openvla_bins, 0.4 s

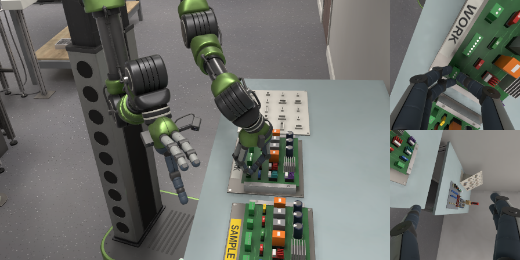R -18 99 825, 40 77 -49, 9 -57 -82, 126, tips 0 -75 146, 12 74 147, -12 74 147. L 153 104 1173, -4 81 58, 96 -13 25, 1, tips 0 10 145, 12 -13 147, -12 -4 144. Base. Camera 787, -8 -84 -54

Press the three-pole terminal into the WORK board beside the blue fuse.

128 128 128 128 128 128 255 128 128 128 128 128 128 128 128 128 129 136 136 128 128 128 0 128 128 128 128 128 127 128 128 128 128 128 128
